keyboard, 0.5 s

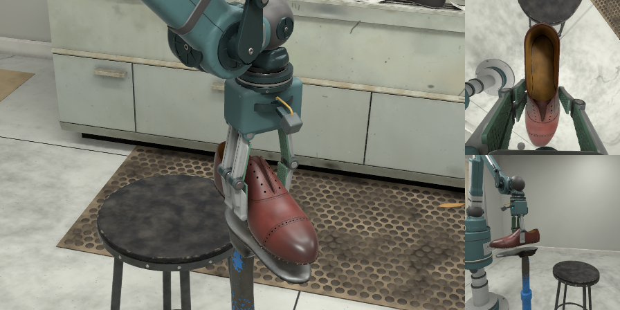R 55 693 1104, 0 100 0, 89 0 46, 76. Camera 1676, 1 49 87, 100 -1 0

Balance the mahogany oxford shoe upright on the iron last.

> f16 q1 x9
